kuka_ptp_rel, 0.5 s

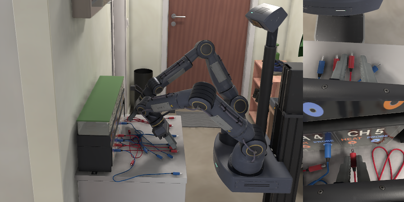R joints -16 32 -10 96 -43 24 38, 609 -178 45, 57 -1 -82, -1 -100 0, 11. L joints 1 44 26 85 -20 96 -146, 391 111 44, -57 2 -82, 4 100 -1, 24. Torso joints 347. Base. Camera 471 1699 858, 1 -93 -36, -100 -2 1

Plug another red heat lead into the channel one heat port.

R: PTP_REL {A1 1.06, A2 1.34, A3 1.05, A4 -2.52, A5 1.00, A6 0.94, A7 -1.46}
R: GRIP(0.1)
L: PTP_REL {A1 0.06, A2 1.36, A3 -0.35, A4 -0.13, A5 -0.39, A6 -1.26, A7 0.30}
